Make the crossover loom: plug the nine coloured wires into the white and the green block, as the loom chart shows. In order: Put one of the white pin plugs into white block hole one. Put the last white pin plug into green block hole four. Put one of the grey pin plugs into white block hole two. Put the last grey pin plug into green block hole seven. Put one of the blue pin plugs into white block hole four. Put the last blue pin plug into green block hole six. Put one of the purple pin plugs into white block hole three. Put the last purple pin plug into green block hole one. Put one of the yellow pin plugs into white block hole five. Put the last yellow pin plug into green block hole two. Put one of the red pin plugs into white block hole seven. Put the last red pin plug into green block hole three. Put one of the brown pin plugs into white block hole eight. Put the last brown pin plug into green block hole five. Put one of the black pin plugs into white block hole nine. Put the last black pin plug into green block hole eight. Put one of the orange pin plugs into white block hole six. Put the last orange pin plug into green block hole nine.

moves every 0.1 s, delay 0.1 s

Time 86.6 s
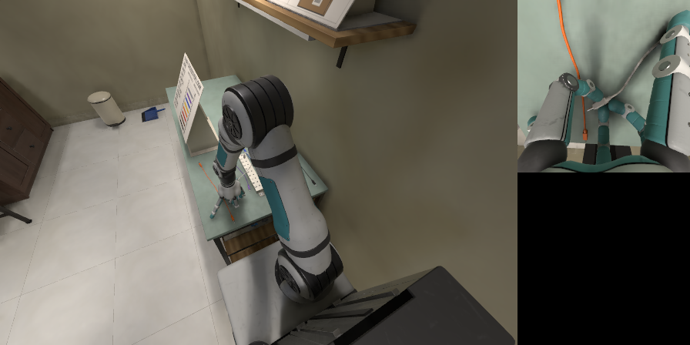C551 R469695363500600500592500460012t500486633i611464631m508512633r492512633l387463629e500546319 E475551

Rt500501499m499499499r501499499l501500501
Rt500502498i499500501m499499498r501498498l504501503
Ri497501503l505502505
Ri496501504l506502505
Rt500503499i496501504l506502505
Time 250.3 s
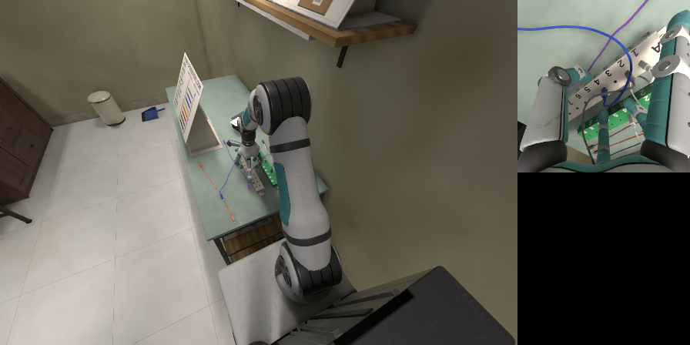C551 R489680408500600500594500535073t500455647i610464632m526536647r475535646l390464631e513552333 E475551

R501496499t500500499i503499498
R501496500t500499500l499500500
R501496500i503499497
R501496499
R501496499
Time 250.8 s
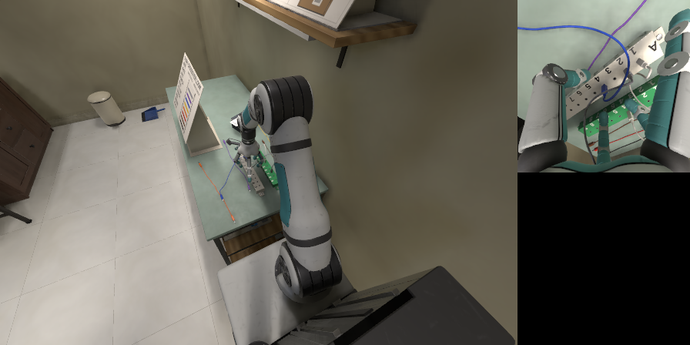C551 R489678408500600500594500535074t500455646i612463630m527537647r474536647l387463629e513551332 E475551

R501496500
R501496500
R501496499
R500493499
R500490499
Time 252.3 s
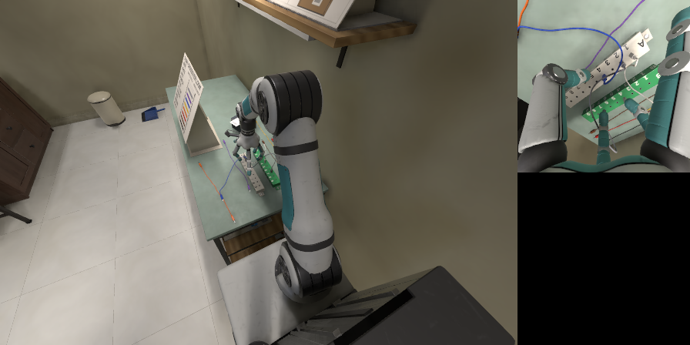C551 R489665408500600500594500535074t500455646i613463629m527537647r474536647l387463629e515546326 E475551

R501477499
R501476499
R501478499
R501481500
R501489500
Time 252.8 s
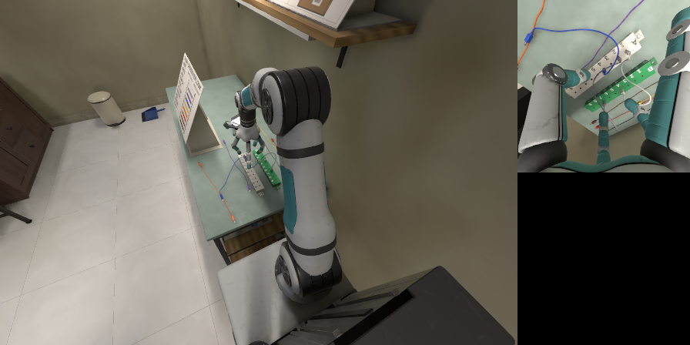C551 R489653408500600500594500535074t500455646i613463629m527537647r474536647l387463629e516543321 E475551

hold
hold
R494506489t500501500m499499499r501499498
R487513478500499500500t500504496m497496495r503496494
R480520467500497500500t500508493m495493491r505493491
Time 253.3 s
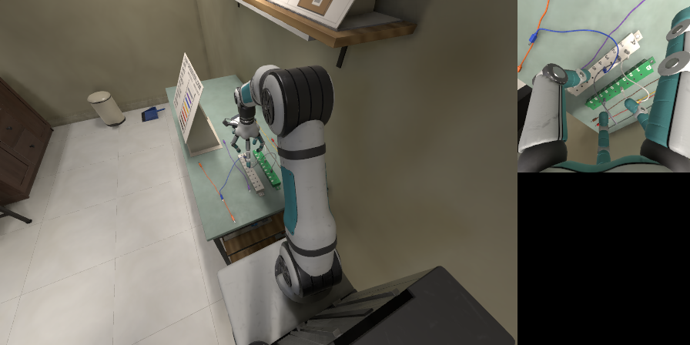C551 R487653405500600500594500535072t500455646i613463629m526536646r474535645l387463629e515542319 E475551

R476525460500497500500t500510490m494492489r506492489
R473527456500497500500t500510490m494492491r506492492
R472527455500496501500t500510494m494492495r506492496
R472528455500496501500t500507497m494491498r506492498
R473528455500497500500m496495499r504495499
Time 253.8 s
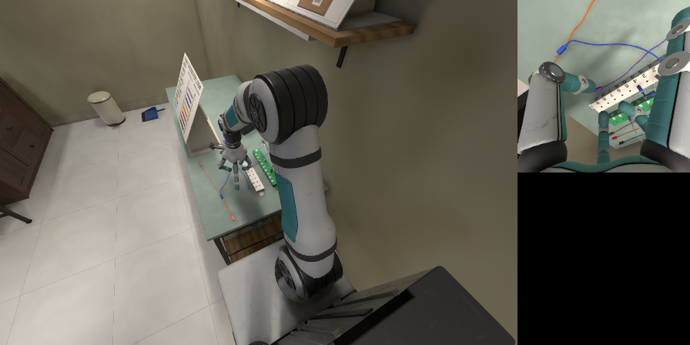C551 R472668383500600500591500541041t500471633i613463629m517523633r484523633l387463629e509540313 E475551

R475527457500497500500t500503499m497495499r503496499
R477524462500497501500t500503500
R484517472t500504500
R491510482499499501500t500502500m500501500r500501500
R496504491t500503498i499501501m499499499r501499499
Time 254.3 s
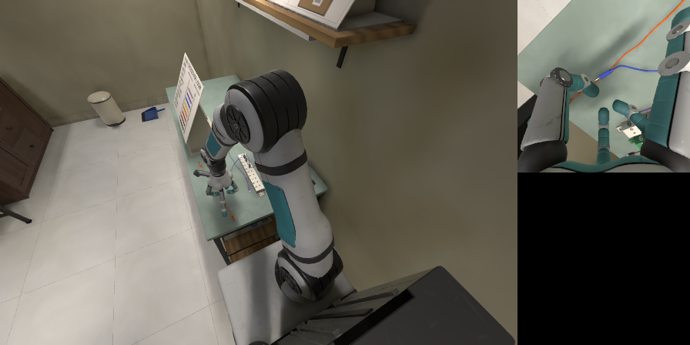C551 R460681363500600501589500545028t500477633i613463629m513517632r487518632l387463629e502541311 E475551

Rt500501500i500501500m499500500r500499500
Rt500501500m499499500r501499500
Rt500504498i496501503m498497498r502497498l503501502
Rt500507496i494501505m496494496r504495496l506502505
Rt500500501i501499499m501501501r499501501l499500499
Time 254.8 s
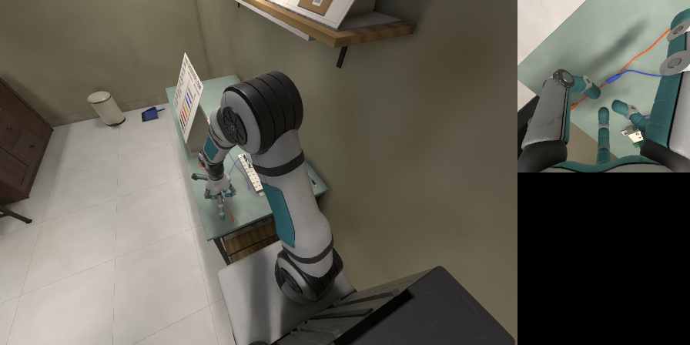C551 R459681362500600500589500546022t500481631i610465631m511516631r489516631l390464631e502541311 E475551

Rt500497503
Rr498503503
hold
hold
R502499500
hold
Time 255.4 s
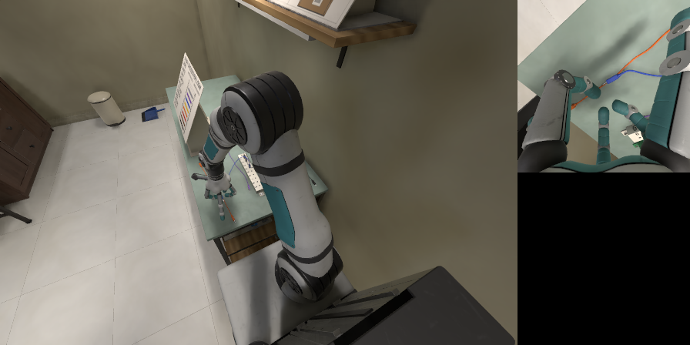C551 R459681362500600500589500546026t500479633i612464629m513517632r488517633l388464630e502541311 E475551

hold
hold
R499508505500501500500
R496517511500503500500
R496522512500503500500
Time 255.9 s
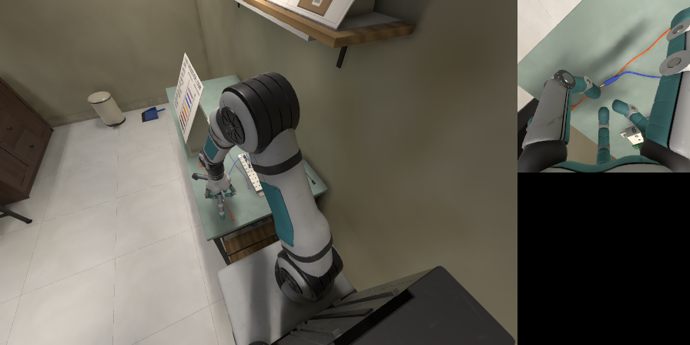C551 R458685365500600500590500544026t500479633i612464629m513517632r488517633l388464629e499544315 E475551

R497521510501502500500
R499517505
R501513501500501500500
R501507500
hold
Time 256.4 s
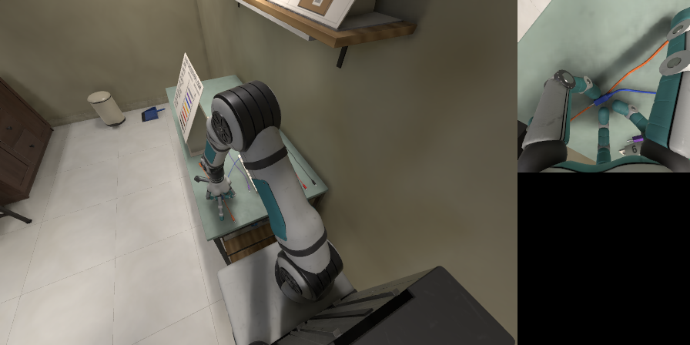C551 R457694367500600500591500541026t500479633i612464629m513517632r488517633l388464629e495549320 E475551

hold
Rt500502500m499499500r501498500
Rt500505500m497496500r503496500
Rt500505500r503496500
Rt500505500m497496500r503496500
Rt500505500m497496500r503496500
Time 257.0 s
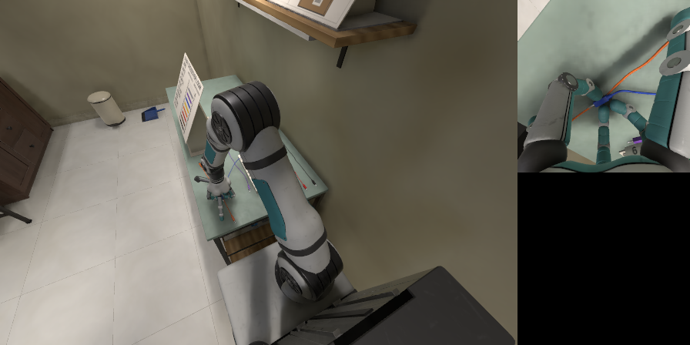C551 R457694367500600500591500542016t500485633i612464629m510514633r491513633l388464629e495549320 E475551

Rt500505500m497496500r503496500
Rt500505500m497496500r503495500
Rt500500499r500499499
Rt500502498i499500501m499498498r501498497l501500501
Rt500503497i495502504m499498497r502497497l506502505
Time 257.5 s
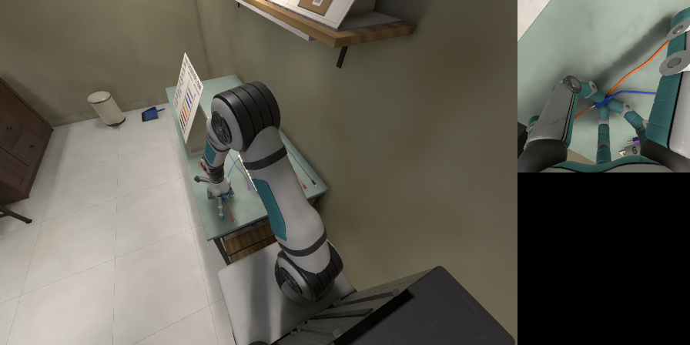C551 R457694367500600500591500542009t500488633i612464629m507510634r492510633l388464629e495549320 E475551

Rt500504498i494502505
R501500499i494502505l506502505
R501501499i495502504l506502505
R501502500i495502504m498498498l506502505
R502502500i494502504l506502504
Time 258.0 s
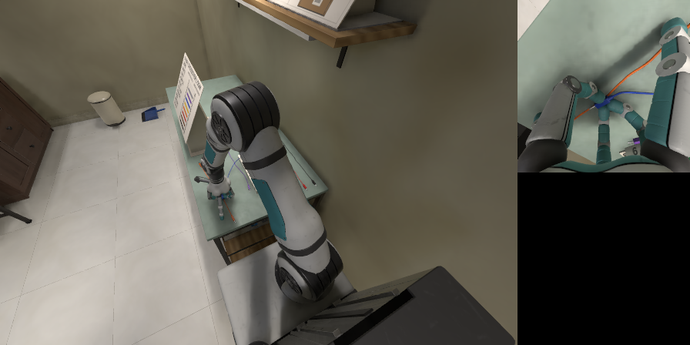C551 R457694367500600500591500542008t500489633i605466635m508511633r493510633l394466635e495549321 E475551

Rl504501503
hold
Rl506502504
Rm499497498l505502503
hold
Rl506502504
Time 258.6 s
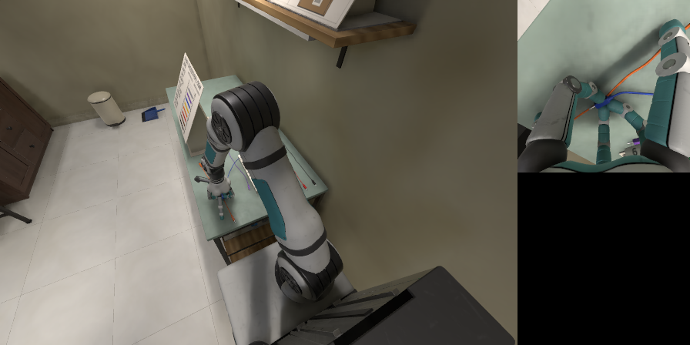C551 R457694368500600500591500542008t500489633i604466636m508511633r493510633l395466635e495549321 E475551

R502500499t500503498m498497498
R502488499i495502504
R502473499r502497498l506502504
R501459500i495502503l506502504
R502452499500499500500i494502504l505502503
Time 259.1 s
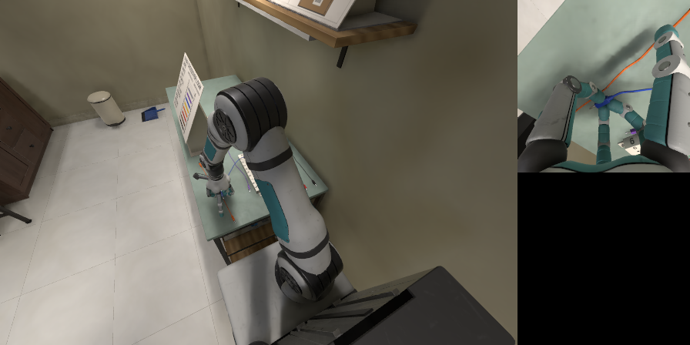C551 R457684367500600500591500542008t500489633i599468640m507510633r493510633l402468640e500544315 E475551

R506451499501492501500l505502503
R511454500501484501500
R518468501502474501500
R524483501503465502500
R526493501503462503500
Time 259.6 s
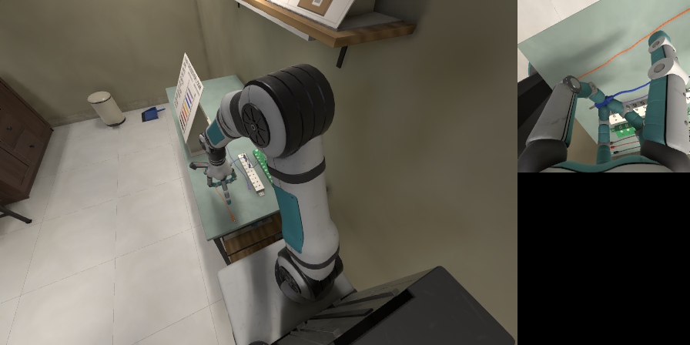C551 R464664368496600503568500573008t500489633i594470643m507510633r493510633l406470643e512535303 E475551

R525498500502463503500
R524500500502464503500
R523499501501465503500
R523499501501465503500
R524500501500465504500
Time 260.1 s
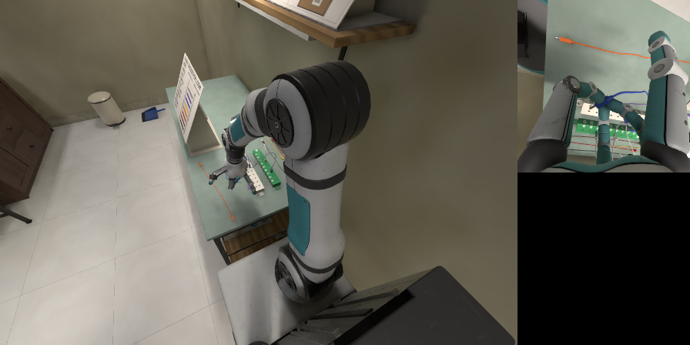C551 R477664368488599501505500600008t500489633i594470643m507510633r493510633l406470643e519533300 E475551

R524501501499465504500
R523506501499465503500
R520519501499468503500
R516531501499474502500
R509539501500486501500
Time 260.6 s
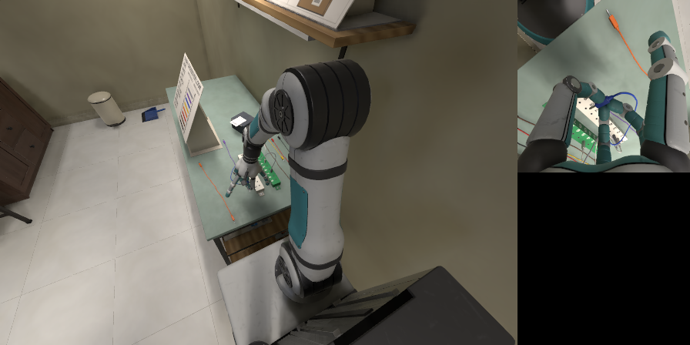C551 R488672369484598490447500585008t500489633i594470643m507510633r493510633l406470643e520536309 E475551

R503539500
R501531498500499500500
R501520498
R501509499501500500500
hold
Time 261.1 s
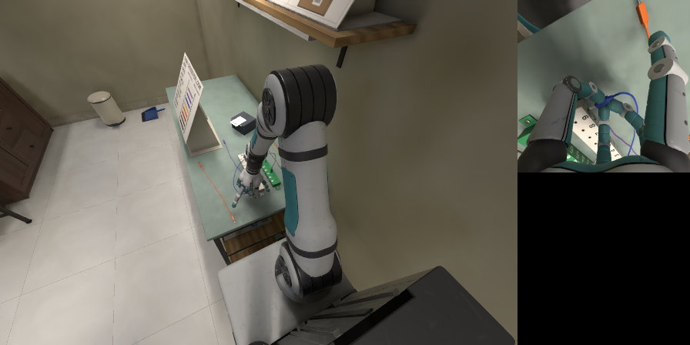C551 R488687368484598489444500583008t500489633i594470643m507510633r493510633l406470643e516542320 E475551

R501499499
hold
Ri499500500r501496497
hold
R501501500r501497498
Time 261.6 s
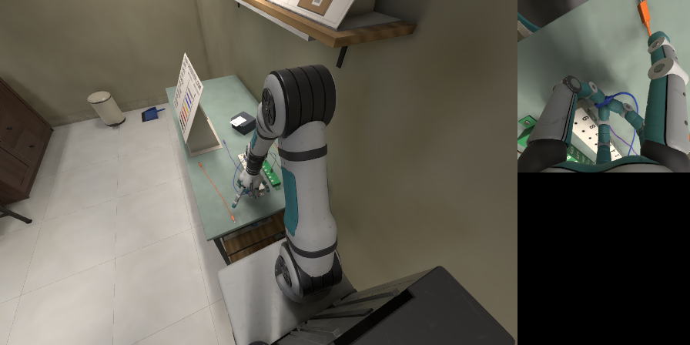C551 R488687368484598490444500583008t500489633i593470643m507510633r493510633l406470643e516542320 E475551

R503506501501500499500t500502498i502499499m499498498l498499499
R504509502t500502499i504499498l496499498
R505507503501500499500i505498497m499498499r501498499l495498497
R506505502501499499500t500502499i505498497l495499497
R506503502501499499500i505498497l495499497
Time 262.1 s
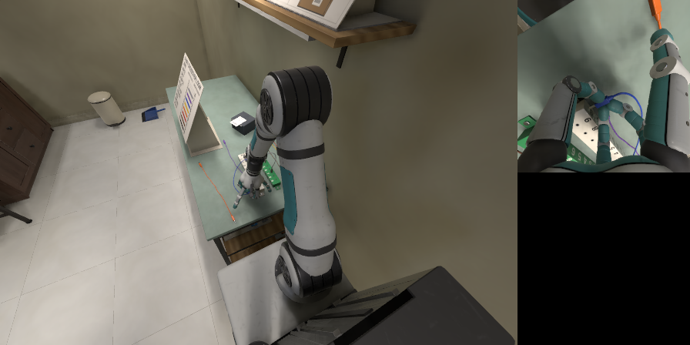C551 R490690370487599492444500583008t500489633i598468640m507511633r493510633l403468641e516543322 E475551

R505499502502500498500i505499497l495499497
R504496501504500495500i504499497l496499497
R504493501506500492500l497499498
R505492502507500491500i502499498m499498499r499497498l497499498
R505493503507500491500
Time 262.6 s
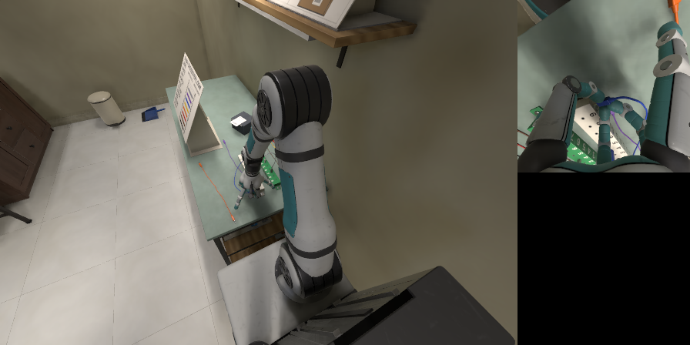C551 R493688371499600500443500582008t500489633i603467637m508510633r494511634l396466637e514541318 E475551

R506494503506500491500
R506496503506500490500
R506497503507500490500i501500499m499499499r501498499
R506497503507500491500
R506498503506500491500
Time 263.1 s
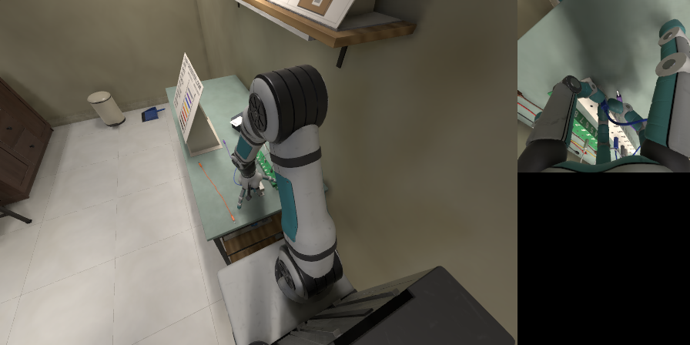C551 R496686374517598512443499582008t500489633i604466636m507510633r492509633l395466636e511540315 E475551

R505499502505500493500
R503499501503500496500l499500499
hold
Rr501500499
hold
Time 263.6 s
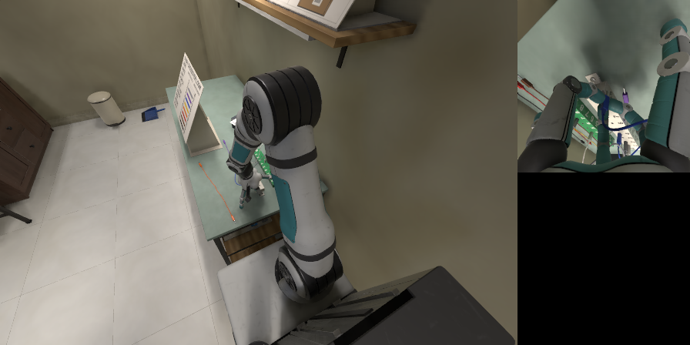C551 R497686375524596517443500582007t500489633i605466635m508510633r493509632l395466635e509541315 E475551

hold
R499493497
R496485496t500503498i501500500m498497498r502498499
R497472497t500507495i498500502m496495495r504496496l503501503
R501460499500501501500t500509493i495501503m494492493r505494494l505502504
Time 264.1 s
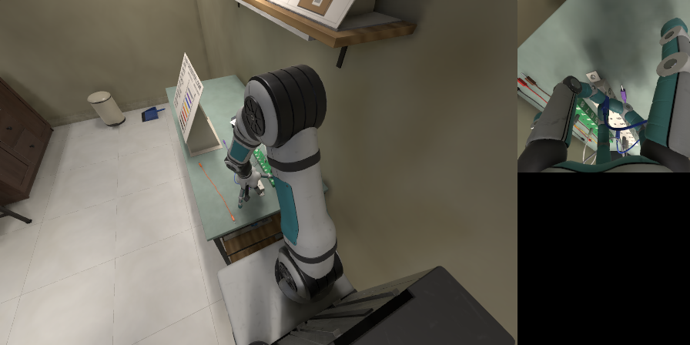C551 R496679373524596517443500582006t500490632i605466635m507510633r494508632l395466635e512538310 E475551

R504453503498502503500i494502504r505494495l506502504
R508451509496504505500i494502504l506502504
R512448518494507509500t500509493i494502504l507502504
R516447524492510513500i494502504l507502504
R518453526493518515500i493502504l506502503
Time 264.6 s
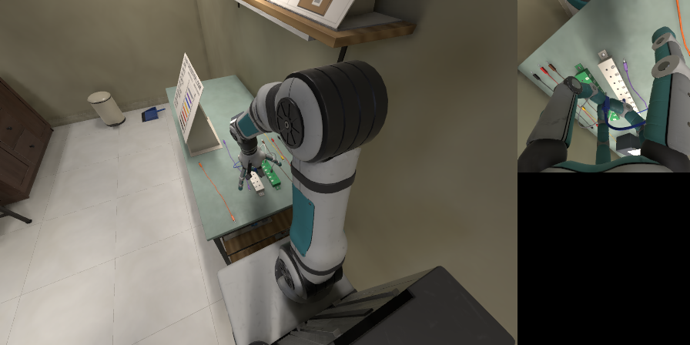C551 R500651380511599507452499588005t500490632i596469641m508510633r494507631l405469642e523532297 E475551

R517462525495528513500i493502503l505502503
R513477520497537508500
R509491514499543503500
R507497511500545500500
R507497510500544499500
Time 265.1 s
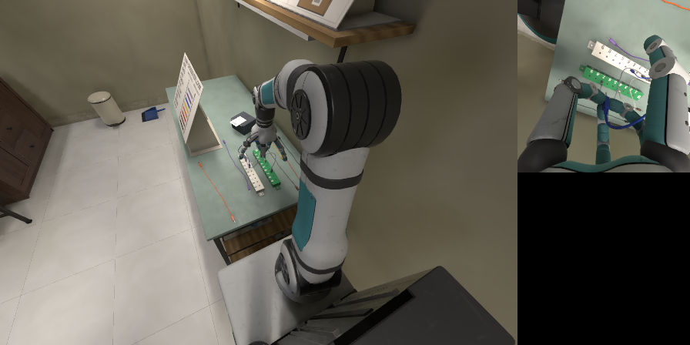C551 R506640390499600500522500598005t500490632i589471645m508510633r494506631l410471645e525533301 E475551

R507498510500544500500
R508503512500543500500
R512520517500536501500
R515539521501528502500
R515549521501519502500
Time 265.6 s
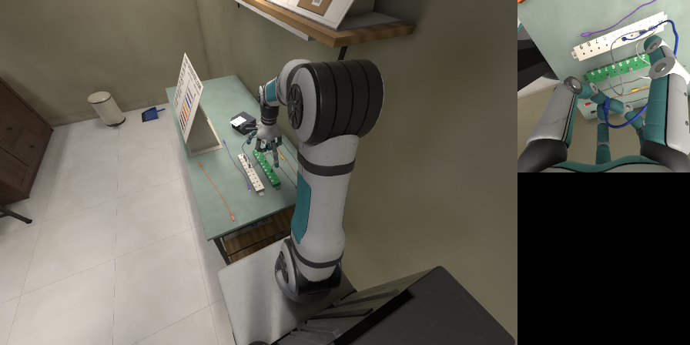C551 R511649399498600500582501558005t500490632i589471645m508510633r494506631l410471645e525536311 E475551

R513551518501511502500
R510547512502506501500
R506542506
R503532502501501500500
R501522500
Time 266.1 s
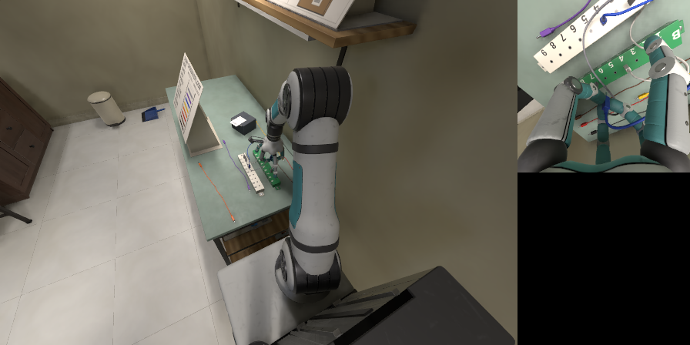C551 R515673405497600501588502547005t500490632i589471645m508510633r494506631l410471645e525545327 E475551

R501511499t500508494i500500501m494493494r504496496l501500500
Rt500506495m495494495r504497497
R500500499l501500500
hold
hold
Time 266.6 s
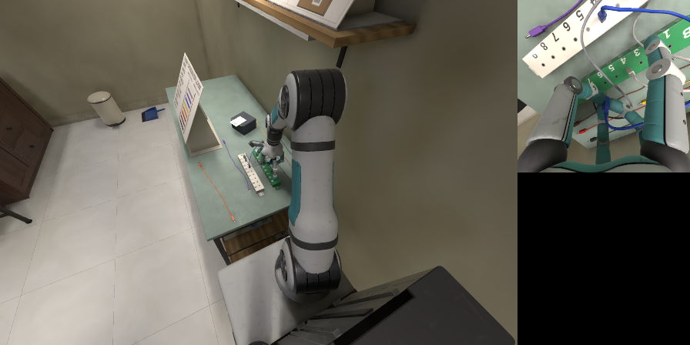C551 R515677405497600502588502547005t500490632i589471645m508511633r494506631l411471645e525546328 E475551

hold
hold
hold
R500499499
hold
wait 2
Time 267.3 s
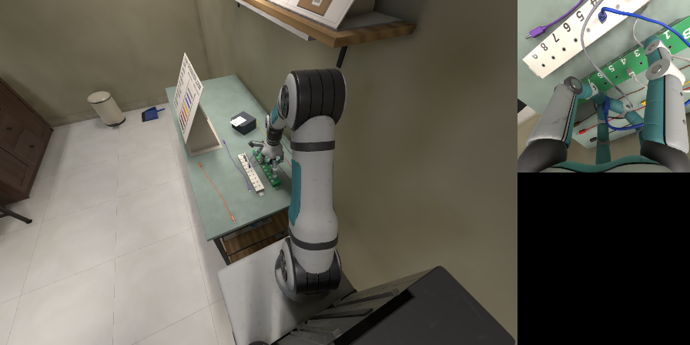C551 R515677405497600502588502547005t500490632i589471645m508511633r494506631l411471645e525546328 E475551

hold
hold
R499505499499500498500
R498511500499500495500
R497512501499500494500
R497509500499500495500
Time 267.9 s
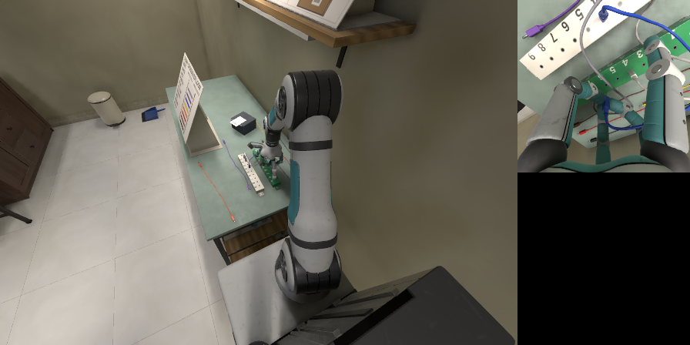C551 R514680406502600501588498547005t500490632i589471645m508511633r494506631l411471645e523549331 E475551

R499505499
hold
R501500500500500500500
hold
R500499499
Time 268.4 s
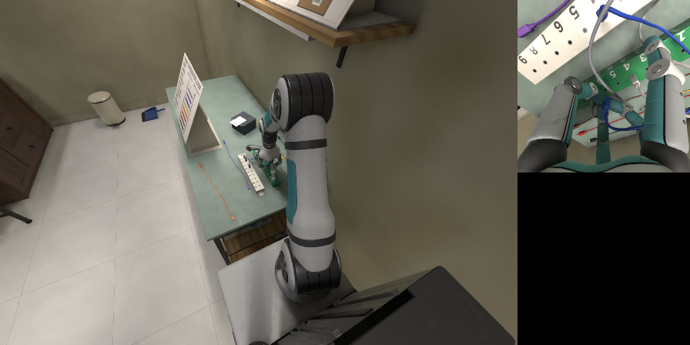C551 R514682406505600499588496547005t500490632i589471645m508511633r494506631l411471645e522550333 E475551

hold
hold
hold
R500502500499500501500
R500504499499500502500
R501505499
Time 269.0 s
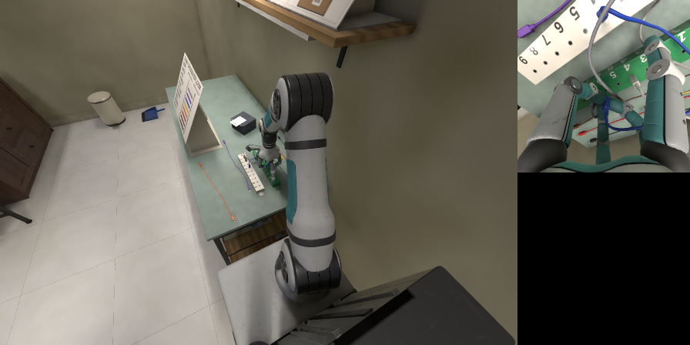C551 R514683406504600499588497548005t500490632i589471645m508511633r494506631l411471645e522550333 E475551

R503504499
R503503499
R502503499
R500504499
R500505499t500507495m495493495
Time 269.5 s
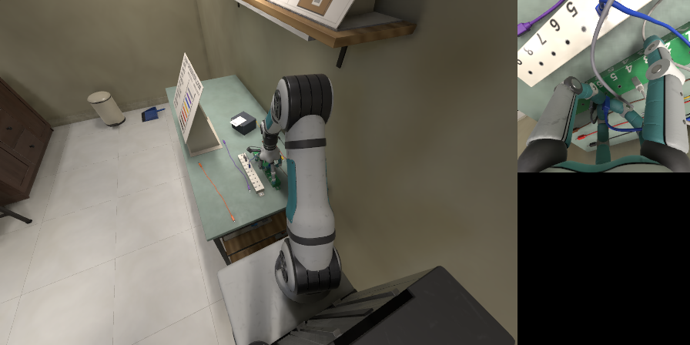C551 R514685406503600499588498548005t500490632i589471645m508511633r494506631l411471645e522551334 E475551

R500505499t500508494m494492494r505496496
Rt500508493r505496495
Rt500509493m494491493r505496495
R501502499
hold
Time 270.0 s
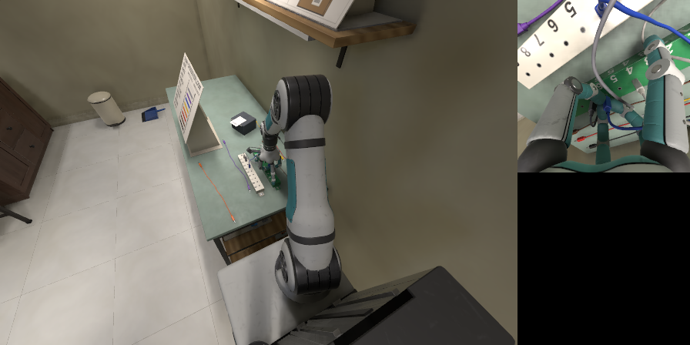C551 R514686406503600499588498548004t500491632i589470645m508511633r494506631l411471645e522552335 E475551

hold
R501504499
R501505499
hold
hold
